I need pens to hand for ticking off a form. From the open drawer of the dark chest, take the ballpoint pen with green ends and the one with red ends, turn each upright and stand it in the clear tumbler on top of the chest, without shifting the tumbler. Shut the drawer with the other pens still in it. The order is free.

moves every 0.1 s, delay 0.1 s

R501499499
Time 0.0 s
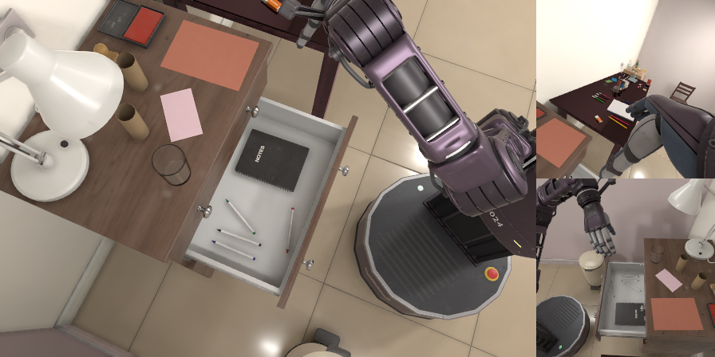C572 R514625357467591526531484594080t513490603i518589604m503590605r489590602l476588586e569627291

R501500499
Re500497496
Re501494493
Re501491491
Re501490490
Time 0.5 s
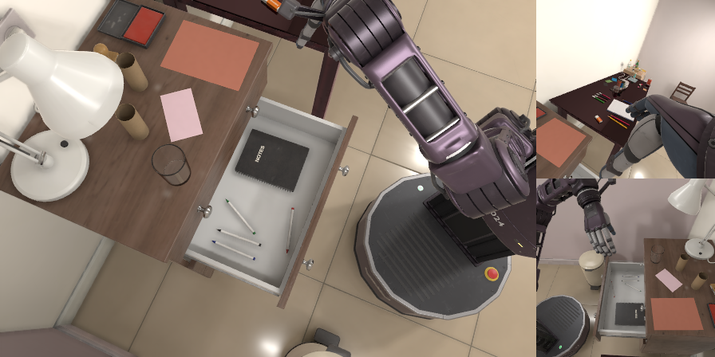C572 R514626357467591526531485594080t513490603i518589604m503590605r489590602l476588586e569626290

Re501489490
Re500489491
Re500492493
R501499500
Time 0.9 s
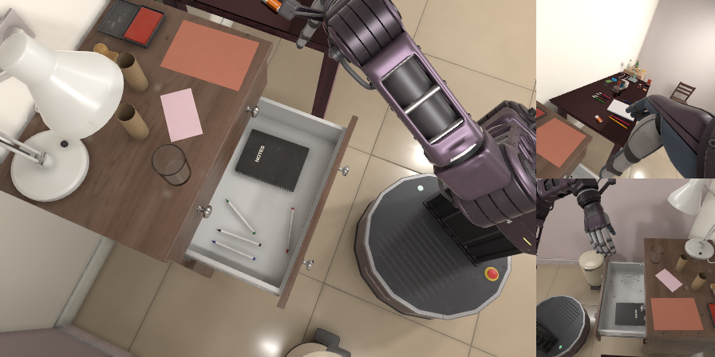C572 R514626357467591526531484594080t513490603i518589604m503590605r489590602l476588586e570622286

hold
hold
hold
hold
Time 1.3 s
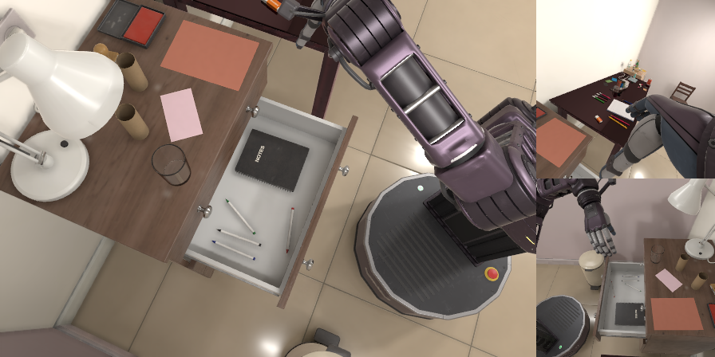C572 R514626357467591526531484594080t513490603i518589604m503590605r489590602l476588586e570621285

R502499499t508504502i500503499m500501500
Rt534525500i501510495m500509498r500504499
Rt549551488i503523486m500520495r499513495l498504498
Rt540571470i504527480m500531486r497520490l494509493
Rt505574460m500528483r497522486l491513488
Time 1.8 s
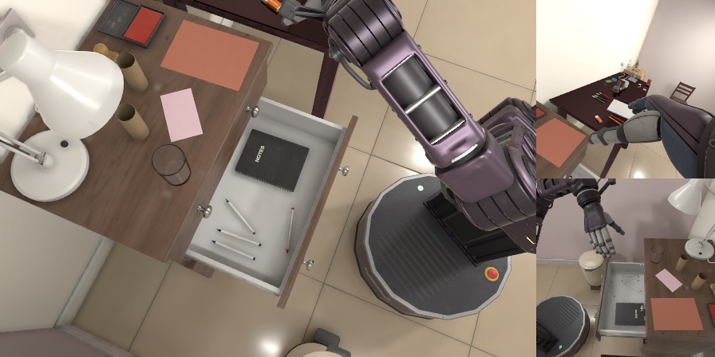C572 R514626357467591526531484594069t555522600i519603597m503604602r489598599l475589585e570621285

Rt486552469i502510490m500515489r497515489
Rt486524484m500506494l495508491
Rt490508497i501501499m501499501l498503496
Rt495497506i502494505m501475515r500488508l499500500
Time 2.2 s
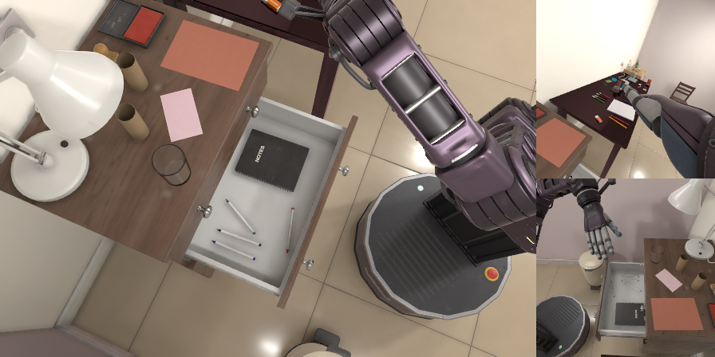C572 R514626357467591526531484594024t552584563i522616587m503626588r486617587l468600576e570621285

Rt491491512i502486511m501427509r503449515l503474513
Rt485485513i502484511m501413473r506419489l510441503
Rt481487508i501484508m500438450r505431455l513435474
Rt486490504i501490504r504465452l509460458
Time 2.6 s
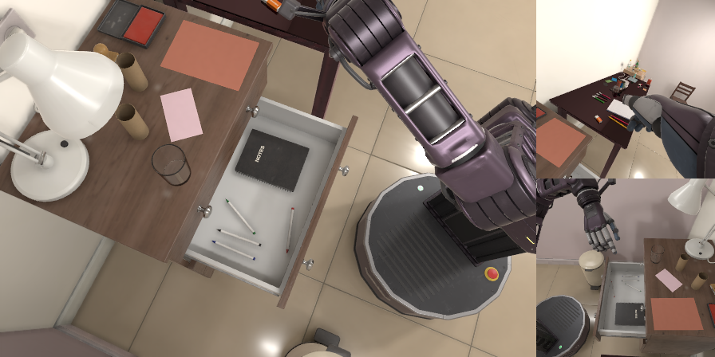C572 R514626357467591526531484594000t538574577i524599600m504541584r489548593l476556587e570621285

Rt492497500i500495501m500498482
Rt498497501l503500489
Rt499500500i500503498m500501498r500501495l501500496
R497503501502500501500t500499499i501503498
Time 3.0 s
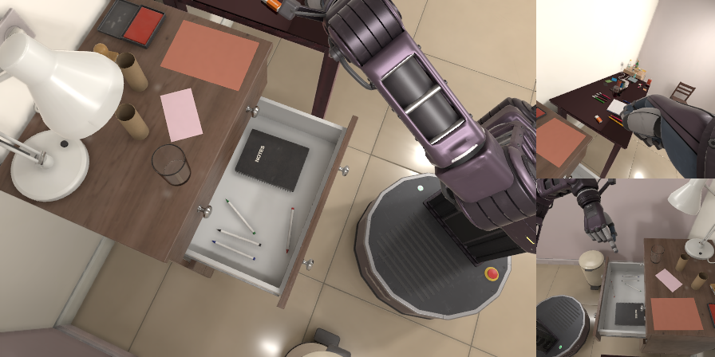C572 R514626357467591526531484594000t528567579i523589604m504533555r492531553l482531548e570621285

R491508504505499502500t500499500r500500498e489513494
R482516508509498503500r500500499e480526490
R476523511512497504500e474537489
R472530513516497506500i500504498e471551488
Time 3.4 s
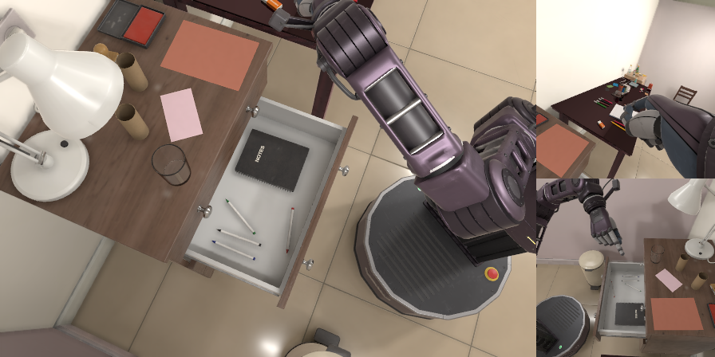C572 R509630359464587533530478593000t528566579i524589604m504534554r492531549l482531546e566626283

R470535514519497507500e469565489
R472539514522497508500e471576492
R475540514524496509500e475585498
R480540513525495509500
